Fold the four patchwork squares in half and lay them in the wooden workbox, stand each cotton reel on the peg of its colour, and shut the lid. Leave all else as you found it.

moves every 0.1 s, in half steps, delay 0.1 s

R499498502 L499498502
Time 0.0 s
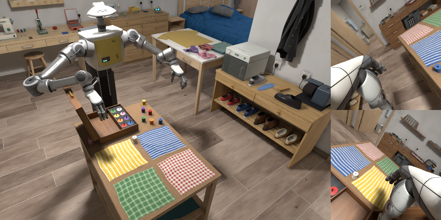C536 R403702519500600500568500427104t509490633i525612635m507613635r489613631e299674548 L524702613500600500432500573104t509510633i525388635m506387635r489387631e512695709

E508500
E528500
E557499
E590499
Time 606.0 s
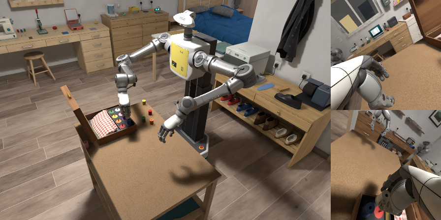C536 R439724546500600499523499403022t515530634i526567635m507570635r489564631e420680659 L504714481489599500578509562050t513482634i525417636m507417635r489416631e610633518

R462502571500488500500t501514496
R462502571500490500500t501514496i498491497e476492561
R463502569501490498500t501513497
R461504568501492498500
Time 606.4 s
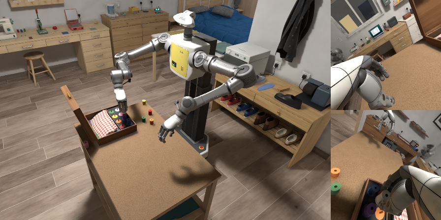C536 R430724562499600499532499405022t515530634i526567635m507570635r489564631e414680673 L504714481489599500578509562050t513482634i525417636m507417635r489416631e610633518

R460506567501492498500
R460510567502492501500
R460510567502494501500
R461514565501494498500
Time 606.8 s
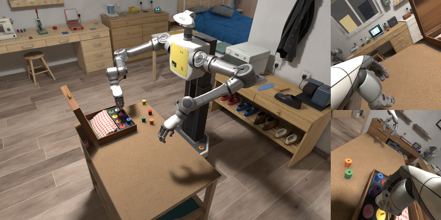C536 R422726574500600499537499407023t515530634i525567635m507570635r489564631e411679686 L504714481489599500578509562050t513482634i525417636m507417635r489416631e610633518

R466518561
R471522553
R479522542
R484520530
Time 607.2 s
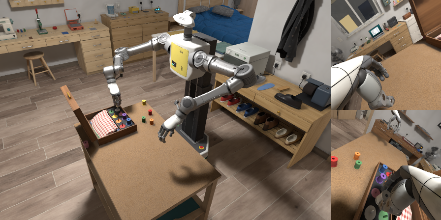C536 R414730588500600500540499408023t515530634i525567635m507570635r489564631e410680698 L504714481489599500578509562050t513482634i525417636m507417635r489416631e610633518

R491514520
hold
hold
hold
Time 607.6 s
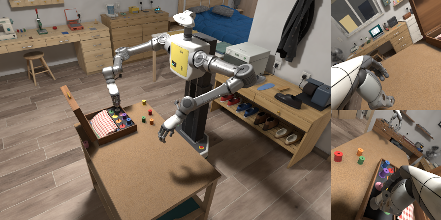C536 R412733592500600500540500408023t515530634i525567635m507570635r489564631e411681701 L504714481489599500578509562050t513482634i525417636m507417635r489416631e610633518

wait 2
R499502502
R499508502501498503500
R501510503
R501510503
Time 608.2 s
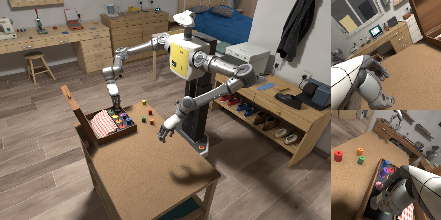C536 R412734592500600500540500408023t515530634i525567635m507570635r489564631e411681701 L504714481489599500578509562050t513482634i525417636m507417635r489416631e610633518

R501510503
R501510503
R501510503
R501510503
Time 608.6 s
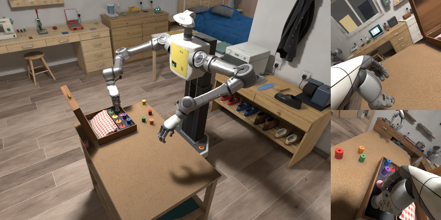C536 R411736592499600500541501409023t515530634i525567635m507570635r489564631e411682701 L504714481489599500578509562050t513482634i525417636m507417635r489416631e610633518

R501510503
R501510503
R501510503
R501510503
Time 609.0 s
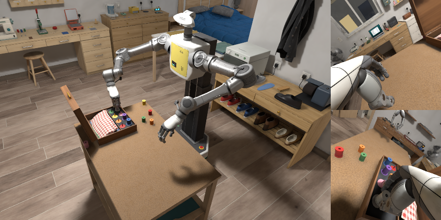C536 R411739592499600500541501409023t515530634i525567635m507570635r489564631e411684701 L504714481489599500578509562050t513482634i525417636m507417635r489416631e610633518

R502512504
R503508502
R502504501
hold
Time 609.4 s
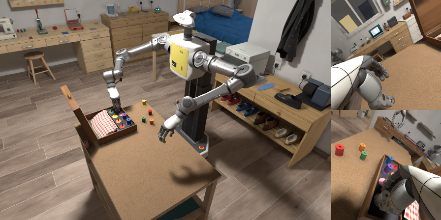C536 R412741592499600500541501409023t515530634i525567635m507570635r489564631e412685701 L504714481489599500578509562050t513482634i525417636m507417635r489416631e610633518

R501498503
hold
Rt501507498i499494498m500498499
R501496503498500499500t500501500i500499500m500499500
Rt500499500i500501500m500501500r500501500
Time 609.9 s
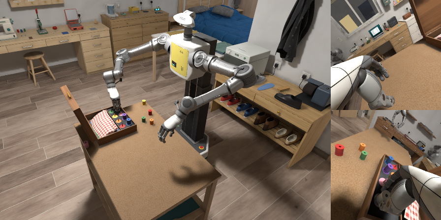C536 R412742592499600500541501409023t515529634i525567635m507570635r489564631e412685700 L504714481489599500578509562050t513482634i525417636m507417635r489416631e610633518

hold
Rt500500499i500501500m500502500r500502500
Rt500499500i500501500r500502500
Rt499496500i500505500m500505500r500505500
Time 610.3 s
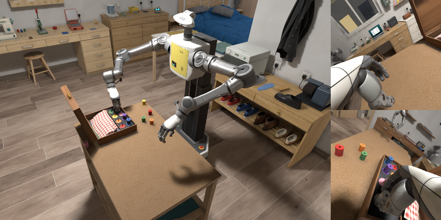C536 R412741592500600500541500409026t515528634i525569635m507572635r489565631e412685701 L504714481489599500578509562050t513482634i525417636m507417635r489416631e610633518

Rt499493500i500510500m500508500r500511500
R501494503t499493500i500511500m500509500r500511500
R501484503r500512500
R501472503e492480497
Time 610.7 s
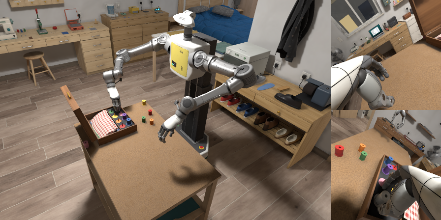C536 R412741592500600500541500409043t514521634i525580635m507581635r489576631e412685701 L504714481489599500578509562050t513482634i525417636m507417635r489416631e610633518

R501460503
R507452504
R519450503
R538458504
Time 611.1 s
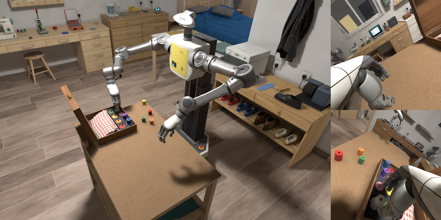C536 R412734592500600500541500409046t513520634i525581635m507582635r489582631e410680701 L504714481489599500578509562050t513482634i525417636m507417635r489416631e610633518

R557470505
R568482507
R570492506
R570496506499500497500
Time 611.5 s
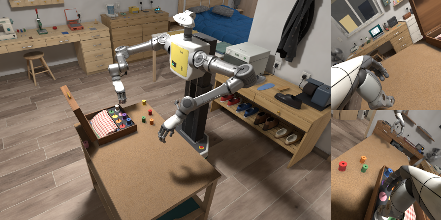C536 R422727593499600500541500409046t513520634i525581635m507582635r489582631e410679703 L504714481489599500578509562050t513482634i525417636m507417635r489416631e610633518

R570498506
R572500508
R573502506500500500500
R572506505
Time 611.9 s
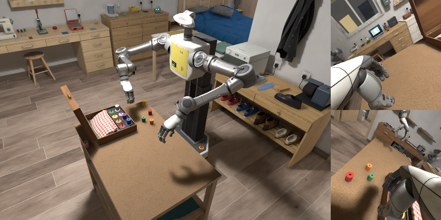C536 R439727593500600500540499409046t513520634i525581635m507582635r489582631e411682702 L504714481489599500578509562050t513482634i525417636m507417635r489416631e610633518

R570510506
R570514506
R569516505
R569520505
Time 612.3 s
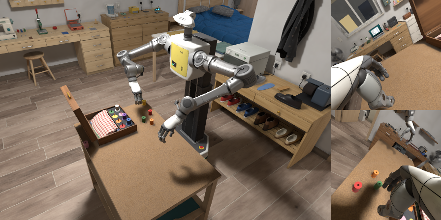C536 R454729594500600500540500408046t513520634i525581635m507582635r489582631e413688700 L504714481489599500578509562050t513482634i525417636m507417635r489416631e610633518

R566522506
R565528507
R559536506
R550546505
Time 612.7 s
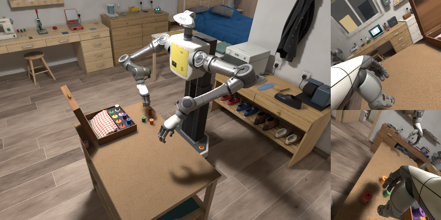C536 R466734594500600500540500408046t513520634i525581635m507582635r489582631e417697696 L504714481489599500578509562050t513482634i525417636m507417635r489416631e610633518

R535556505
R519560503
R508556503
R502546504
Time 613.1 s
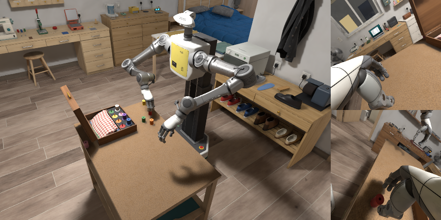C536 R474745595500600500540500409046t513520634i525581635m507582635r489582631e423706695 L504714481489599500578509562050t513482634i525417636m507417635r489416631e610633518

R501534503
R501522503
hold
hold
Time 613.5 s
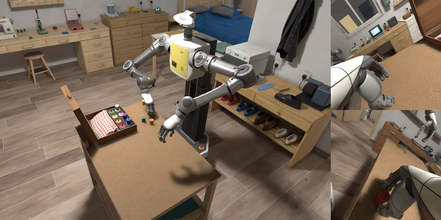C536 R474753595500600500540500409046t513520634i525581635m507582635r489582631e426710697 L504714481489599500578509562050t513482634i525417636m507417635r489416631e610633518

hold
Rt501504500i500497500m500497500r500498500
Rt501506500i500495500m500495500r500496500
Ri500495500m500495500r500496500
Rt501504500i500495500m500495500r500496500
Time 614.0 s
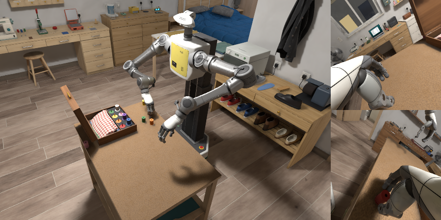C536 R474754595500600500540500409040t514523634i525579635m507579635r489580631e426711697 L504714481489599500578509562050t513482634i525417636m507417635r489416631e610633518

Rt501504500i500495500m500495500r500496500
Ri500495500m500495500r500496500
Rt501503500i500495500m500495500r500496500
Rt501503500i500495500m500495500r500496500
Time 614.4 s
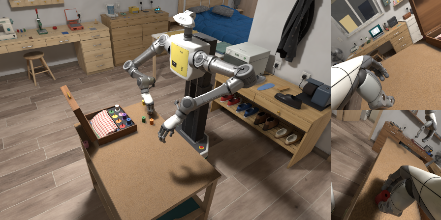C536 R474754595500600500540500409028t515528634i525572636m507572635r489574631e426711697 L504714481489599500578509562050t513482634i525417636m507417635r489416631e610633518

Rt501504500i500495500m500495500r500496500
Rt500499500i499499500m500499500r500496500
Rt500506499i499497499m500499499r500494500
Rt501512497i499495498m500498499r500494500
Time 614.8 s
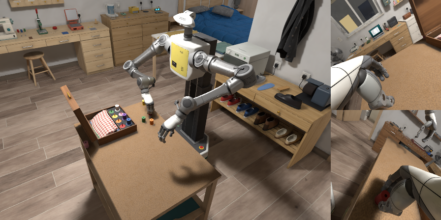C536 R474753595500600500540500409025t515528634i525569636m507570636r489569631e426711697 L504714481489599500578509562050t513482634i525417636m507417635r489416631e610633518

Rt501516496i499493498m500497499
Rt501514496m500496498
Rt501514496i499491497m500494498r500498500
Rt501513497
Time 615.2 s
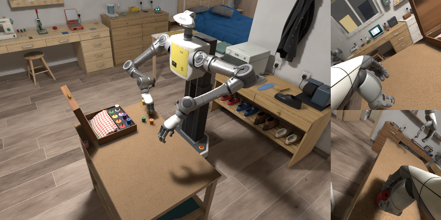C536 R474754595500600500540500409022t515531634i525569636m507570636r489564631e426711697 L504714481489599500578509562050t513482634i525417636m507417635r489416631e610633518

Rt501513497
Rt501513497
Rt501514496i499492498
Rt501514496
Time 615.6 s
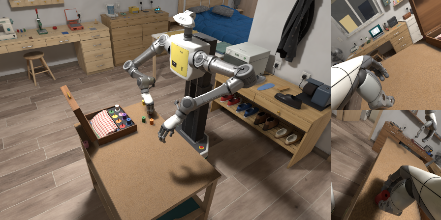C536 R474754595500600500540500409022t515530634i525568635m507569635r489563631e426711697 L504714481489599500578509562050t513482634i525417636m507417635r489416631e610633518

Rt501514496
R500500500t501514496
Rt501513496
Rt501514496
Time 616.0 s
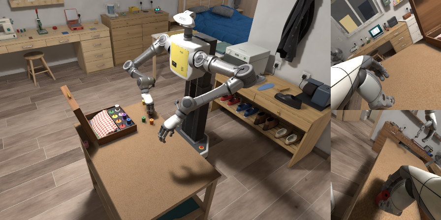C536 R474754595500600500540500409022t515530634i525568635m507569635r489563631e426711697 L504714481489599500578509562050t513482634i525417636m507417635r489416631e610633518

Rt501514497
Rt500514497
R501498503t501514497
R501490503t501514496
R501478503t501514496
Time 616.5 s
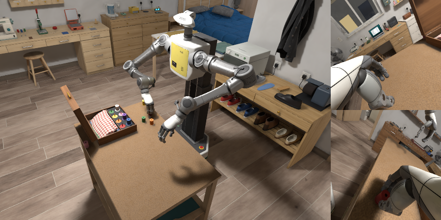C536 R474754595500600500540500409022t515530634i525568635m507569635r489563631e426711697 L504714481489599500578509562050t513482634i525417636m507417635r489416631e610634518

R501462503t501514496
R500450500t500513496
R492442490502502501500t500513496
R481440478t500514496
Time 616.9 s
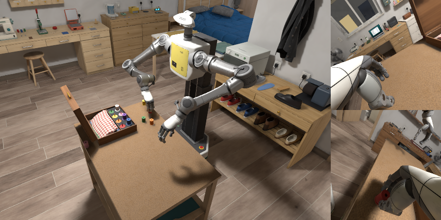C536 R474748595500600500540499409022t515530634i526568636m507570635r489563631e424707695 L504714481489599500578509562050t513482634i525417636m507417635r489416631e610633518

R470444465500500500500t500514497 L501498503
R464452457t500514497
R459458453t500514497
R459464450t500514496
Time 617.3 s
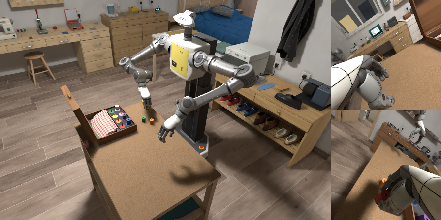C536 R468736588500600500540500408022t515530634i525568636m507569635r489563631e419699688 L504714481489599500578509562050t513482634i525417636m507417635r489416631e610634517

R457468449t500514496
R455472448t500514496
R453474449t500513496
R453478449t500513496
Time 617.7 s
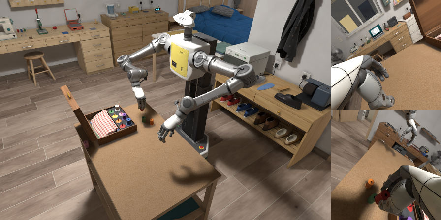C536 R459729577500600500540500408022t515530634i526568636m507570635r489563631e416691680 L504714481489599500578509562050t513482634i525417636m507417635r489416631e610633518

R454480447t500514496
R454482447t500514497
R451488448t500513497
R450492449t500513497
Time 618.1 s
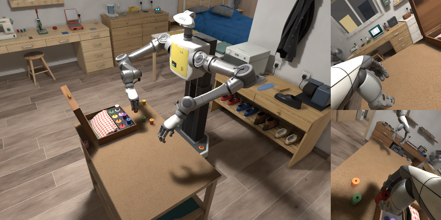C536 R449725565500600501540500408022t515530634i525568636m507569635r489563631e416685672 L504714481489599500578509562050t513482634i525417636m507417635r489416631e610633518

R450496449t500514496
R448498448t500514496
R447502450t500514496
R450506452t500513497
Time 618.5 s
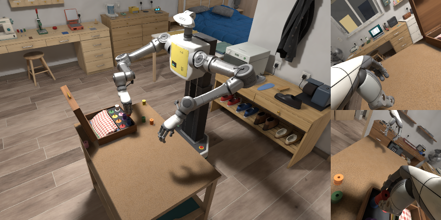C536 R438725553501600501540500408022t515530634i525568636m507569635r489563631e418681663 L504714481489599500578509562050t513482634i525417636m507417635r489416631e610633518

R460520463t500513497
R472530477t500513497
R487532491t500514496
R496526499t500514496
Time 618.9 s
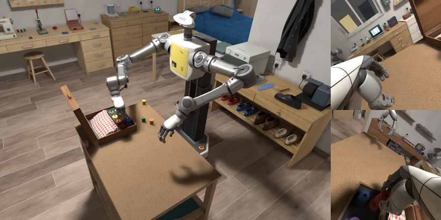C536 R429729545501600501540500408022t515530634i525568636m507569635r489563631e422680655 L504715481489599500578509562050t513482634i525417636m507417635r489416631e610633518

R499514502t500514496
Rt500513497
Rt500513497
Rt500513497
